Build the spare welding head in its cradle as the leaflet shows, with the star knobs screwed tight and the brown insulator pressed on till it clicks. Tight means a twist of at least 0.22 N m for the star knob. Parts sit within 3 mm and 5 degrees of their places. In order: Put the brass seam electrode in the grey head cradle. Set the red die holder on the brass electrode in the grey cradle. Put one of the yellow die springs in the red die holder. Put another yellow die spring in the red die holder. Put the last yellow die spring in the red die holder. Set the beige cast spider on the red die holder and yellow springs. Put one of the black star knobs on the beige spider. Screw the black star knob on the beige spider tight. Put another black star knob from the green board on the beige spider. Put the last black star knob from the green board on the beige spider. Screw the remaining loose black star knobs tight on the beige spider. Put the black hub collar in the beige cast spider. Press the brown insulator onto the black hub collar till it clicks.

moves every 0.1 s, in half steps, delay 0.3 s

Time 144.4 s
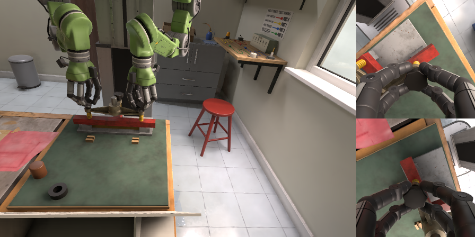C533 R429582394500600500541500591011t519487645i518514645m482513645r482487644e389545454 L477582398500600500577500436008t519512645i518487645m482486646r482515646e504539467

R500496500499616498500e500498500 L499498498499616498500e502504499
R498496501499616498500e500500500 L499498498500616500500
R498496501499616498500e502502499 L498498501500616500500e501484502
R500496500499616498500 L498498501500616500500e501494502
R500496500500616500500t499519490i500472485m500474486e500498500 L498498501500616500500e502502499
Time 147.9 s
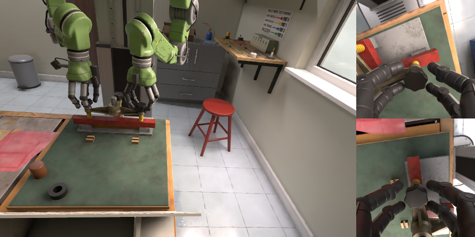C533 R429582394500600500492500600033t519475647i518524646m482525646r482475647e388538456 L477582398500600499598500480034t518525646i518475646m482475646r482525646e503548464

R500500500500386500500e500504500 L500500500498384501500
R500498500500386500500e498502501 L500498500498384501500
R500498503500384500500t500503500i500498500m500498500r500503500e498498501 L500498500501386502500t500498500i500502500m500502500r500498500
R500500500500384500500t500508500i500493500m500492500r500508500e498498501 L500500500501386502500t500493500i500508500m500508500r500493500
R500500500498394501500t500511500i500490500m500489500r500511500e502502499 L500500500498394501500t500489500i500511500m500511500r500489500e502490506
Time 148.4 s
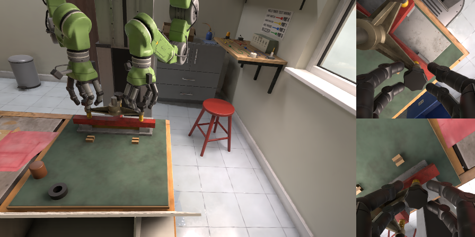C533 R429582394500600500407500537033t519475647i518524646m482525646r482475647e388538456 L477582398500600499562501578034t518525646i518475646m482475646r482525646e503548464

R500500500500434500500t500504499i500495499m500495499r500505499 L501500502498434501500t500495499i500508498m500508498r500492498
R500500500500476500500t500510496i500484494m500484494r500517494 L501500502500476500500t500501500i500501500m500501500r500499500
Rt500516492i500475488m500475488r500527487 L500500500r500497500
Rt500513494i500480491m500479491r500522490 Lt500491497i500512496m500512496r500489497
Rt499513494i500481491 Lt500481492i500526488m500526488r500475488
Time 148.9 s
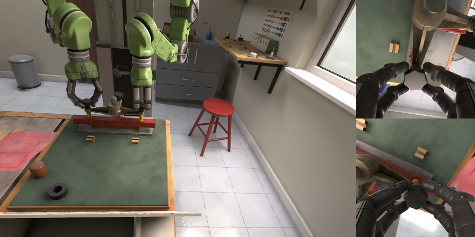C533 R429581394500600500415500447016t519484646i518517646m482518647r482482647e388538456 L477582398500600499474501597019t518518646i518483646m482483646r482516646e503546465

Rt499515493i500478489m500479490r500523489 Lt500478490i500530484m500530484r500471484
Rt499517492i500475487m500476488r500526487 L501498502t500484493i500525488m500525488r500476488
Rt499519490i500472484m500473485r500529484 Lt499485493i500526487m500526487r500474487
Ri500472485m500473486 Lt499488495i500522490m500522490r500478490
Rt499520490i500471484m500472485r500529484 Lt499487494i500524488m500524488r500476488
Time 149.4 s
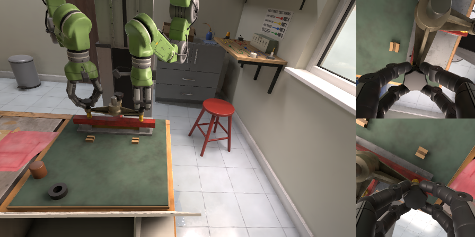C533 R429582394500600500416500445011t519486645i518513645m482514645r482486645e387538456 L477582398500600499472501596009t519512644i518486645m482486645r482514645e503546465

Ri500471485m500473486 Lt499485493i500526487m500526487r500474487
Lr500474486
R502496499499526498500e500496500 L504498502500526500500t499486493i500525487m500525487r500475487e500500500
R502496499499574498500 L504498502500574500500t499487494i500524488m500524488r500476488
R502496499500606500500 L501498502499606498500i500523488
R503496500500616500500 L501498502499616498500t499488494i500523489m500523489r500477489
R502496499500618500500t499519491i500472485m500474487r500528485 L503498500500616500500i500522489
R502496499500618500500 L501498502502616499500
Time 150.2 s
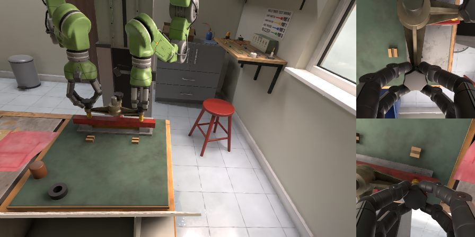C533 R429582394500600500402500479010t519487645i518513645m482513644r482486645e387539456 L477582398500600499509501600008t520511644i518487645m482486645r482514645e503546465

R502496499500618500500i500473486r500527486 L501498502500618500500
R502498499500618500500e502508496 L501498502500618500500e502490506
R502498499500618500500t499518491i500474486m500475487r500526487e502500499 L501498502500616500500e501500502
R502496499500618500500t499517492i500474487m500476488r500525488e500498500 L501498502500616500500e500502500
R502498499499618498500r500524488e500500500 L501498502500616500500e500502500
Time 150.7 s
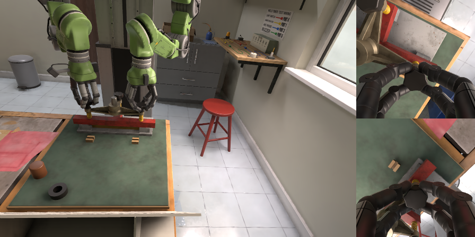C533 R429582394500600500437500578010t519487645i518513645m482513645r482487645e388545454 L477582398500600499593500537008t520511644i518487645m482486645r482514645e504541467

R502498499499618498500i500475487e500500500 L502498503499616498500e500502500
R502498499500616500500t499516493m500477489r500523489e502500499 L502498503499616498500e501504502
R502498499500616500500i500476488 L501498502502616499500
R502498499500618500500e500500500 L501498502502616499500e499490498
R502498499499618498500t499515493m500479490r500522489e498494501 L501498502500616500500e500500500
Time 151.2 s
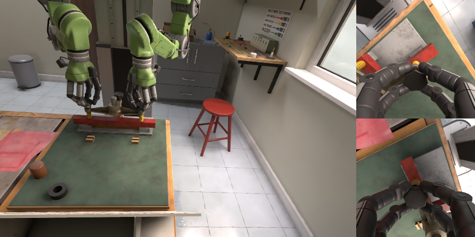C533 R429582394500600500542500591010t519487645i518513645m482513645r482487645e388545455 L477582398500600499575500433008t520511644i518487645m482486645r482514645e504541467

R500498500499618498500i500477489r500521490e500498500 L501498502500616500500e500504500
R500498500500616500500i500478489m500480491e502500499 L501498502499616498500t499489495i500521490m500522490r500478489e500504500
R502498499500618500500t499514493m500481491e502498499 L501498502499616498500e501504502
R500498500499616498500r500520490 L501498502500616500500e502482506
R500498500499616498500 L501498502500616500500e501480504
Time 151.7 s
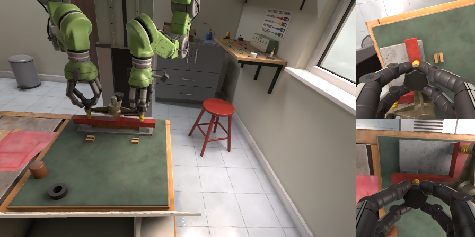C533 R429582394500600500600500503010t519487645i518513645m482513645r482487645e388545454 L477582398500600500474500404008t520511644i518487645m482487645r482514645e504541466

R502498499500616500500 L501498502500616500500m500520490e501492502
R500498500500616500500t499508497i500489496m500490496r500511496 L501498502499616498500t499491496i500517492m500518492r500480491e501498502
R500498500499616498500t500501500i500500501m500500501r500501500 L501498502499616498500t499499499i500506497m500506497r500492496e501496502
R500498500499590498500t500499500i500501500m500501500r500499500 L501498502500590500500t499509502i500492501m500493501r500505501e500500500
R501498502500544500500t500499500i500502500m500502500e498484504 L501498502500542500500t499512502i500488502m500488502r500510501e500504500
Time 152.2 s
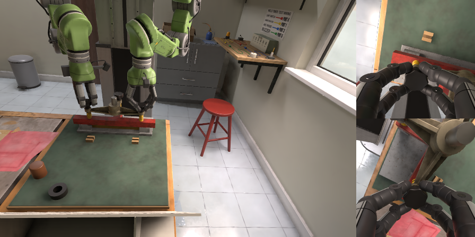C533 R429582394500600500547500412011t519486645i518513645m482513645r482486646e389547453 L477582398500600500402500480008t520512644i518488645m482487645r482515646e504539467

Rt500499499i500502499m500502499r500499499 L501498502500510500500t499513502i500487501m500487501r500510501
Rt500498500i500502500m500503500r500498500 Lt499509501r500508501
Rt499492500i500508500m500509500r500491500 Lt499502500i500497500m500497500r500503500
Rt499490501i500510501m500511501r500489501 Lt500499500
Rt499493501i500507501m500508501r500489501 Lm500501500r500499500
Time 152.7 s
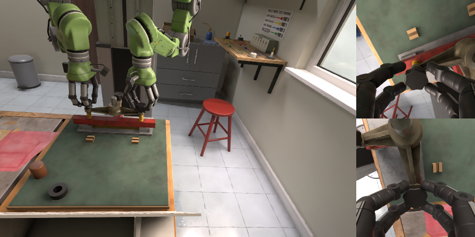C533 R429582394500600500496500400016t520484645i518516645m482516645r482484646e389545454 L477582398500600499405500532033t519525647i518476646m482476647r482524647e504539467

Rt500498501m500503501r500496501
R500500500500474500500r500500501 L500500500500476500500
R498500501500430500500t500501500m500499500r500502500 L498500501500430500500
R498500501500400500500 L498500501500400500500
R500500500500390500500 L500500500500392500500
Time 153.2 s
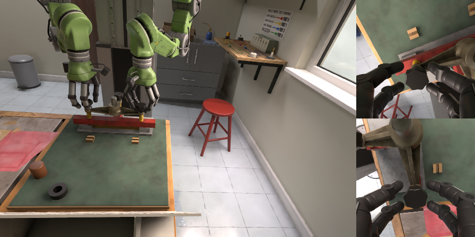C533 R429582394500600500499500400034t519474647i518525646m482526646r482473647e389546454 L477582398500600500404500529035t519525647i518474646m482474647r482525647e504539467

R500500500500388500500 L500498500500390500500
R500500500498390501500 L500498500500388500500
R500500500498390501500 L500500500500390500500
R500498500500390500500 L500500500500390500500
R500498500500390500500e500492503 L500500500500390500500
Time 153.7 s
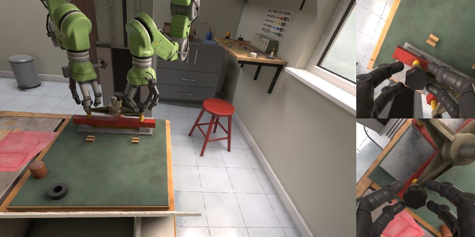C533 R429582394500600500582500443034t519475647i518525646m482525646r482475647e388541455 L477582398500600500421500439034t519525647i518474646m482475647r482525647e504544466

R500500500500390500500e500502500 L500500500500390500500
R500500500498390501500e500502500 L501500502500390500500
R500498500498388501500e500500500 L500500503501390502500
R500500503500388500500e500500500 L498500501501390502500
R501500502500390500500e500500500 L500500500500390500500
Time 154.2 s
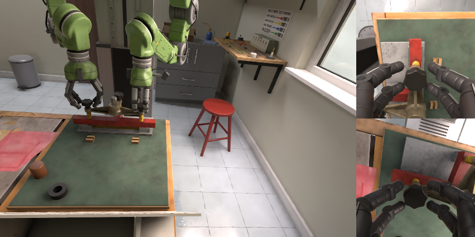C533 R429582394500600500590500543034t519475647i518525646m482525646r482475647e388538456 L477582398500600499515499401034t519525647i518474646m482475647r482525647e503548464

R500500500498390501500e500500500 L500500500500390500500
R500500500498390501500e500502500 L500500500500390500500
R500498500500388500500e500500500 L500500500500390500500
R500498500500388500500e500498500 L500500500498390501500
R498500501498390501500e500500500 L500500500498388501500
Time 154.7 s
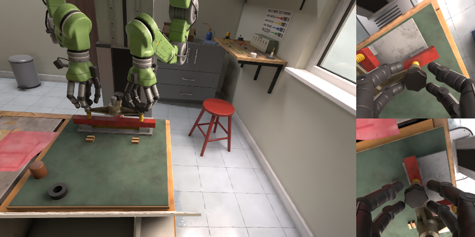C533 R429582394500600499507501600034t519475647i518525646m482525646r482475647e387538456 L477582398500600500593500464034t519525647i518474646m482475647r482525647e503548465

R498500501498390501500e500502500 L501500502500390500500
R500500500500390500500e502500499 L501498502500390500500
R500500500500390500500e500498500 L498498501500390503500
R500498500498390501500e500498500 L500500500500390503500
R501498502498390501500e500502500 L500500500500390500500
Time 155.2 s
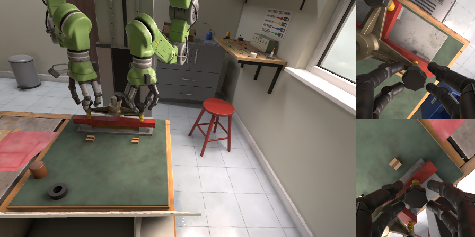C533 R429582394500600500416500554034t519475647i518525646m482525646r482475647e387538456 L477582398501600499577500563034t519525647i518474646m482475647r482525647e503548465

R501500502500388500500t500506500i500495500m500495500r500506500 L500500500500390500500t500494500i500505500m500505500r500494500
R500500500500388500500t500511500i500489500m500489500r500512500 L500500500500390500500t500489500i500511500m500511500r500489500
R498500501500416500500t500504499i500495499m500495499r500506498 L500498500500416500500t500492500i500508500m500508500r500492500
R500500500500460500500t500511495i500483494m500483494r500518493 L500498503500460500500t500493498i500510497m500510497r500490497
Rt500518491i500474487m500473487r500527486 L500500500498490501500t500486493i500519491m500518491r500481491
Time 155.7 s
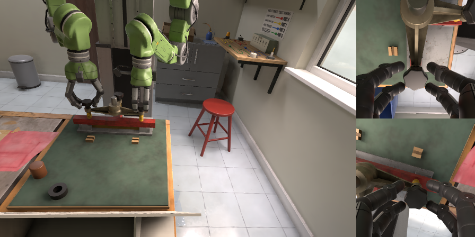C533 R429582394500600500412500453028t519479647i518523646m482523646r482477647e387538456 L477582398500600499483501599029t519522647i518477646m482477647r482522647e503548465

R502498499t500519491i500472486m500472486r500527486 Lt500480489i500528485m500527485r500473485
Rt500520491i500471484m500472485r500528485 Lt500486493i500522489m500521490r500479489
Rt499520490i500469483m500471484r500529484 Lt499489495i500519491m500518492r500481491
Lt499489495i500519491m500519492
Rm500472485 L501496502i500520491m500519491r500480490
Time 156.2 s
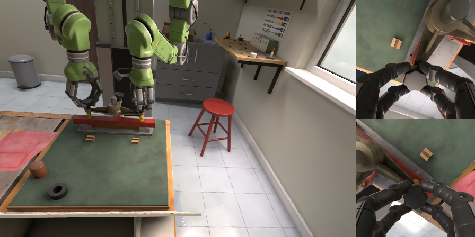C533 R429582394500600500428500430012t519487644i518514645m482513644r482488644e387535457 L477582398500600499456501590011t519513644i518485645m482486644r482513645e503548465

Ri500470483m500473485r500527485 L501494502500500500500
Lt499487494i500522490m500521490r500478489
Lt499485493i500525487m500524488r500475487
Lt499482491i500528485m500527485r500472484
Lt499482490i500529484m500529484r500471483
hold
R502496499498508501500 L501494502500508500500t499482491r500471484
R502496499500550500500 L501494502500548500500m500528485
R502496499500594500500 L501494502500592500500
R502496499500614500500 L501494502500614500500
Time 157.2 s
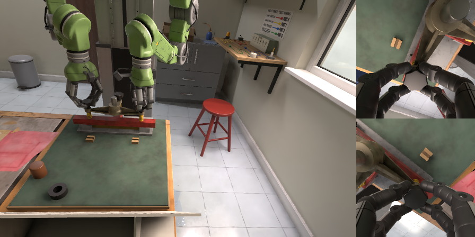C533 R429582394500600500428500430011t519487644i518514645m482513644r482488644e387535457 L477582398500600499456501590010t519512644i518486645m482487644r482513645e503548465

R502496499500618500500 L501494502500616500500
R500496500500618500500 L501494502500616500500t499483491i500527485m500527485r500472484
R500496500500618500500 L501494502500616500500
R500496500500618500500i500471484m500474486r500526486 L501494502499616498500t499484492m500526486r500473485
R500496500500618500500 L501494502499616498500
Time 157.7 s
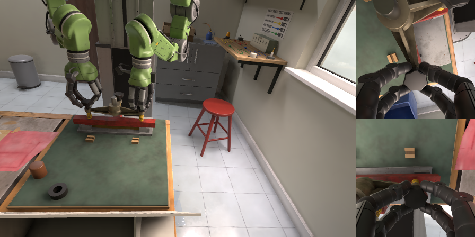C533 R429582394500600500400500503011t519487644i518514645m482512644r482488644e388540456 L477582398500600500534500594009t520512644i518486645m482487644r482513645e504544466

R500496500500618500500e504510495 L501494502500616500500e501486504
R500496500500618500500e502498499 L501494502500616500500t499485492i500526486e498496501
R500496500500618500500e500494500 L501494502500616500500e500500500
R500496500500618500500e502498499 L501494502500616500500
R500496500500618500500e502500499 L501494502499616498500e500498500
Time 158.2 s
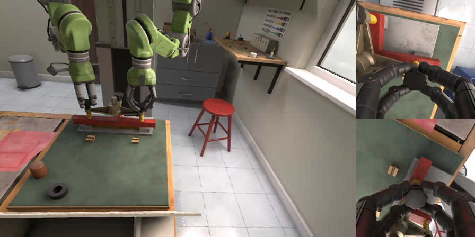C533 R429582394500600500458500591011t519487644i518514645m482512644r482488644e389545454 L477582398500600499599500512009t520511644i518486645m482487644r482513645e504539467

R498496501500618500500e500498500 L501496502499616498500
R498496501500616500500t499518491i500471485m500475487e500500500 L501494502500616500500e500500500
R500496500499616498500e500498500 L502496503500616500500e499504498
R500496500499616498500e498498501 L502496503499616498500e500502500
R500496503500616500500e500500500 L501494502499616498500e500498500
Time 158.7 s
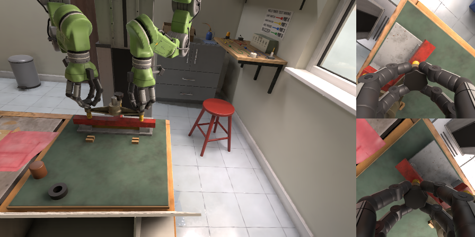C533 R429582394500600500563500577011t519487644i518514645m482512644r482489644e389545454 L477582398500600499555500416009t520511644i518486645m482487644r482513645e504538467

R500496503500616500500r501524487e500500500 L503494500499616498500e500496500
R501496502499616498500e500498503 L503496500499616498500e500496500
R501496502499616498500e500498503 L501496502499616498500e500498500
R501496502500616500500t499516492i501475487m501479489r501521489e500500500 L501494502500616500500e500500500
R501496502500618500500t499512495i501481491m501485493r501515493e500500500 L501494502500616500500t498488494i500522489m500521489r500477488e500500500
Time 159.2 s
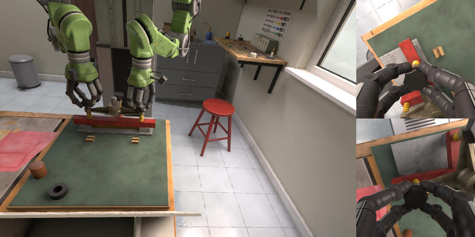C533 R429582394500600500598500478011t519487644i518514645m482512644r482489644e389545454 L477582398500600500450500414009t520511644i518486644m482487644r482513645e504539467

R501496502499610498500t499514493i501478489m501482491r501518491e500500500 L501496502500608500500t498486493i500524488m500523488r500475487e500500500
R501498502499568498500t499518492i501474487m501478489r501522489 L501496502499568498500i500525487m500524487r500473486
R501498502500524500500t500521489i501471484m501475486r501524486 L501494502499526498500
R503496500500506500500i501471484m501475487r501524487 Li500524487m500523487r500473486
Rm501476487r501523487 Lt498488494i500523488m500522489r500474487
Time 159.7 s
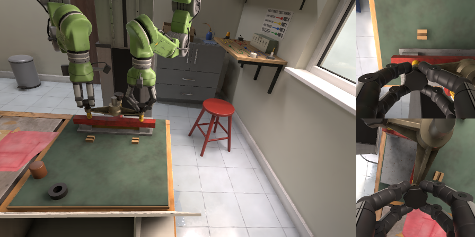C533 R429582394500600500527500404012t519485645i518514645m482512644r482489644e389545454 L477582398500600500400500503008t520511644i518487644m482488644r482514645e504539467

Rt500516493i500478489m501482491r500518491 Lt499489494m500521489r500475488
Rt500506498i500492497m500494498r500506498 Lt499495497i500515493m500513493r500483492
Rt500499500i500501500m500501500r500499500 L501494502t499507501i500499500m500497500r500499499
R503496500t500499500i500501500m500501500 Lt498516503i500488502m500486502r500511501
Rt500499500i500502500m500501500r500499500 Lt498517503i500486502m500484503r500512502
Rt500499500i500502500m500502500r500498500 Lt498514502i500487501m500485502r500512501
Rt500495500i500506500m500507500r500492500 Lt499504501i500494501m500494501r500505501
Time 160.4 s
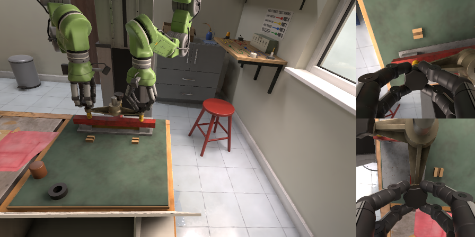C533 R429582394500600500517500402014t519484645i518514645m482513645r482489645e389546454 L477582398501600500401501513009t521512644i518486645m482488644r482516645e504539467

Rt499490500i500510501m500512501r500485501 Lt499500500i500499500m500499500r500501500
Rt499490501i500510501r500482502 Lt500498500
Rt500496501i500506501m500507502r500484502 L502502503r500499500
Rr500495501
R498500501t500501500r500502500
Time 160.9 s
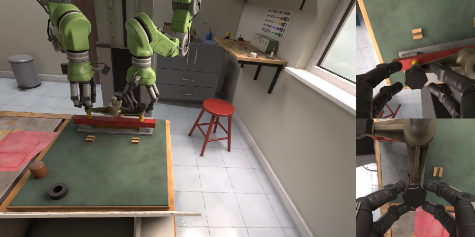C533 R429582394500600500516500401028t519477646i518521645m482519645r482482645e389545454 L477582398501600499401501514040t518528647i518472647m482472647r482528647e504539467

Rm500501500
hold
hold
R500486500 L500484500
R500470497 L502468496501498502500t500503500i500498500m500498500r500503500
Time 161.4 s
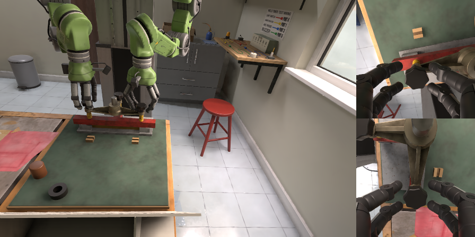C533 R429582394500600500516500401038t518473647i518527646m482526647r482472646e389545454 L477582398501600499401501514038t519527647i518473646m482472647r482527647e504539467

R501454484500494500500 L511456471502486506500t500504500i500497500m500497500r500504500
R502448463500488500500t500499500i500502500m500502500r500499500 L521454443503474508500t500502500i500498500m500498500r500502500
R504478434500480500500 L532472414506464511500t500506500i500493500m500494500r500506500
R506518409500472500500t500498500i500503500m500502500r500498500e540490441 L540494395507456512500t500502500i500497500m500497500r500502500
R507538398500468500500t500498500 L549502391510452513500t500507500i500493500m500493500r500507500
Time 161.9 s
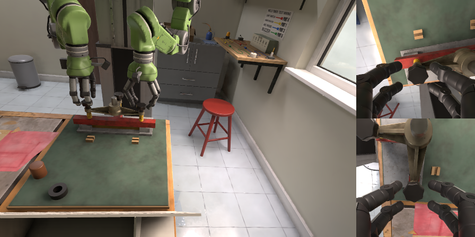C533 R429576393500600500518500402038t518473646i518527646m482527647r482473646e390541453 L478576395499600500400499510042t519529647i518471647m482471647r482529647e502536465

R509544397498466501500t500497500i500502500m500502500r500498500 L559504393513448513500t500502500i500498500m500498500r500502500
R508544400497466500500t500498500r500498500 L576504408513442513500t500507500i500493500m500493500r500507500
R507542401496468498500t500498500i500502500m500503500r500497500 L592504429515440513500t500502500i500498500m500497500r500503500
R508542403497468500500m500502500r500498500 L605504462518440514500t500507500i500493500m500493500r500507500
R508544403497468500500t500498500i500502500m500502500r500498500 L615502491519442511500t500502500i500497500m500497500r500503500
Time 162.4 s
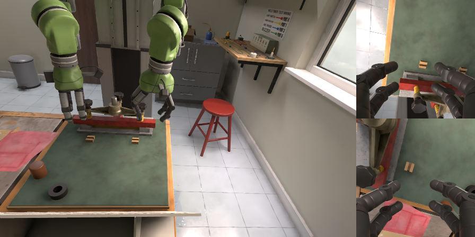C533 R431580369499600501543502410044t518470647i518530646m482529647r482471646e400539436 L490573369485599507406488468055t519536647i518465647m482465647r482535647e497533439

R506544404496468498500 L616504516519448508500t500507500i500493500m500493500r500507500
R507542405496468498500t500498500i500502500m500502500r500498500 L613504531519454508500t500502500i500497500m500497500r500503500
R507538411497472500500 L604504536521458507500t500507500i500493500m500493500r500507500
R505534422496476498500 L593502531519464505500t500502500i500497500m500497500r500503500
R503530449496482498500 L568502523514474502500t500507500i500492500m500492500r500508500
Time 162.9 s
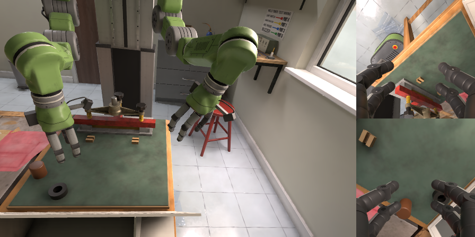C533 R433592342499600502568502427048t518467646i518532646m482532647r482468646e408541413 L519574360468594512439489422068t519542647i518458647m482458647r482542647e508526423

R500524477 L541502516510484500500t500511500i500489500m500489500r500511500
R498512494 L519498511504492499500t500516500i500484500m500484500r500516500
R498502501 Lt500516500i500483500m500483500r500517500
R500500503499498498500 Lt500515499i500483499m500483499r500517499
Lt500509499
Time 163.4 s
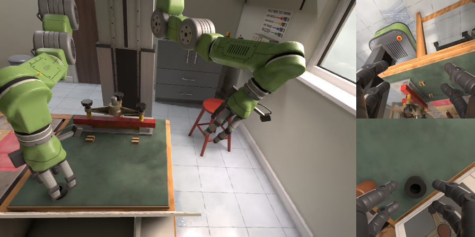C533 R434601325499600501581502441051t518466646i518533646m482533647r482467646e411539398 L540576367459590515465499406088t519552647i518448647m482448647r482552647e519519419

L498500501t500505500i500495500
Lt500502500
hold
R497498502 L497496502
R495496504 L494496502
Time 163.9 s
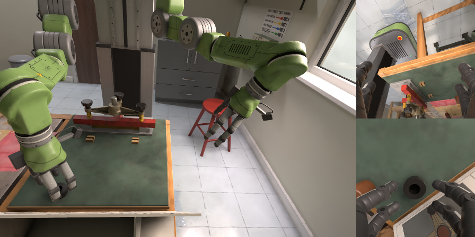C533 R435602324500600501581501442051t518466646i518533646m482533647r482467646e411539398 L541575368459590515466500406126t519573646i518426646m482426646r482574646e519519419

hold
hold
hold
R500504503
R500512503
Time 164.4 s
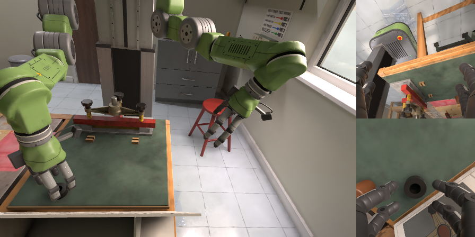C533 R434602325500600500581500442051t518466646i518533646m482533647r482467646e411539398 L541575368459590515466500406126t519574646i518426647m482426646r482574646e519519419

R498520504
R498524504
R498522504
R498516501
R498508501
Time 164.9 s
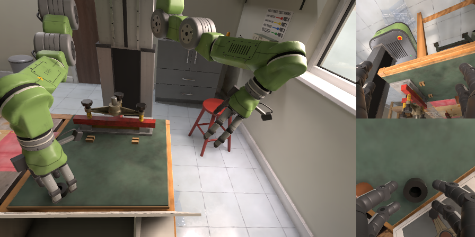C533 R434605325500600501581501442051t518466646i518533646m482533647r482467646e411540398 L541575368459590515466500406126t519574646i518426647m482426646r482574646e519519419

hold
hold
Rt500503500i500498500m500497500r500502500
Rt500508500i500492500m500492500r500508500
R498500501t500512500i500488500m500488500r500512500
Rt500512500i500488500m500488500r500512500
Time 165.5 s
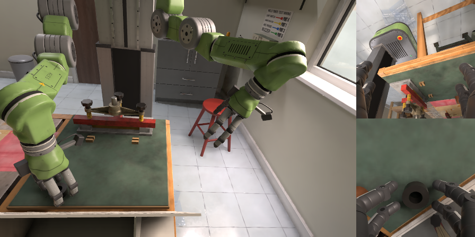C533 R434609325500600501581501442051t518466646i518533646m482533647r482467646e411541398 L541575368459590515466500406126t519574646i518426647m482426646r482574646e519519419

Rt500511500i500488500m500488500r500512500
Rt500503499i500496499m500495499r500504499
Rt500506497i500489496m500489496r500511496
Rt500512495i500482492m500481492r500518492
Rt500515494i500480491m500479491r500521491
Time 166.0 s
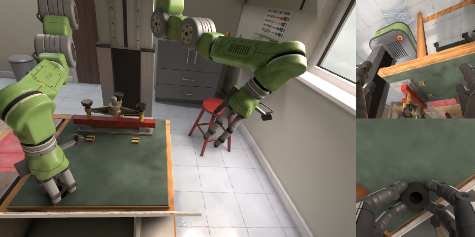C533 R434609325500600501581501442022t518481647i518520647m482520647r482480647e411541398 L541575368459590515466500406126t519574646i518426647m482426646r482574646e519519419

Ri500483493m500481492r500517493
Ri500484494
hold
hold
R500486510
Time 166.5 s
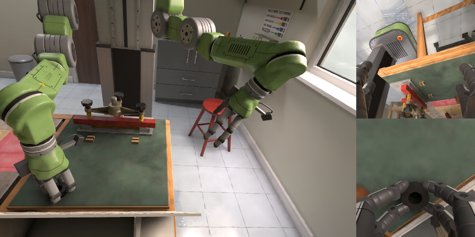C533 R434609325500600501581501442016t519483645i518516645m482516645r482484645e411541398 L541575368459590515466500406126t519574646i518426647m482426646r482574646e519519419

R503472520500496500500
R510460545500488500500
R517452571500480500500
R523446588500476500500
R524440596500474500500
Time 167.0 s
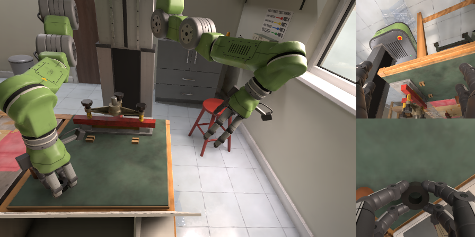C533 R435605328500600500583500444017t520484645i518516645m482516645r482484645e411541400 L541575367459590515466500406126t519574646i518426647m482426646r482574646e519519419

R525440597503472500500
R526440599503472500500
R525440597503474500500
R525440597504472502500
R526440599504472502500
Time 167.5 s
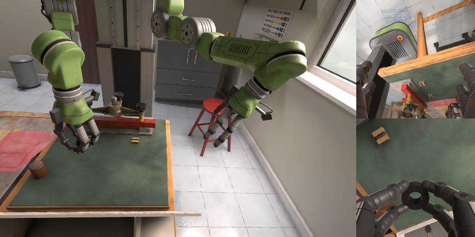C533 R442589353500600499594499465017t520484645i518516645m482516645r482484645e408542419 L541575368459590515466500406126t519574646i518426647m482426646r482574646e519519419

R525440600503474500500
R525440600503472500500
R524444596503472500500
R521466585503476500500i501483493m501482492r501516494
R517492571503480500500
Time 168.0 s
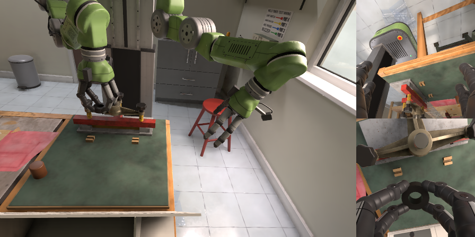C533 R449572379500600499599500490017t520484645i518516645m482516645r482484645e402535435 L541575368459590515466500406126t519574646i518426647m482426646r482574646e519519419

R510514543
R502526516t498512495i501483493m501482492r501516494
R500520503i501483493m501482492r501516493
Ri501483493m501482492r501516493
Ri501483493m501482492r501516494
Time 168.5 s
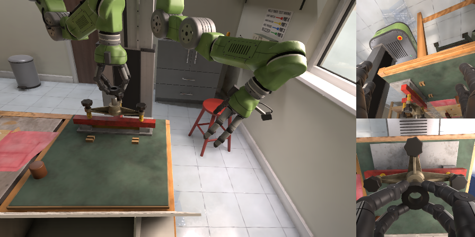C533 R453568397500600499600500507016t520484645i518516645m482516645r482484645e397531442 L541575368459590515466500406126t519574646i518426647m482426646r482574646e519519419

R498500504500498500500i501483493m501482492r501516494
Ri501483493m501482492r501516494
Ri502483493m502482492r502516494
Ri502483493m502482492r502516494
R496500498501500502500i502483493m502482492r502516494
